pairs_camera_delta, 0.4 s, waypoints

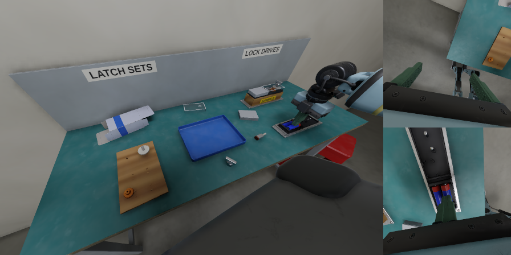R 450 -21 551, 0 69 72, 38 67 -64, 0. L -424 108 111, 0 70 72, 89 -33 32, 110. Base. Head -28 46. Camera 429, 0 -70 -72

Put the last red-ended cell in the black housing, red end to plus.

R: position x=+1 y=+14 z=+13 rotation rx=-0.4 ry=+0.4 rz=-0.2 | L: position x=+0 y=+0 z=+0 | base forward=+0 left=+0 turn_left=+0.0
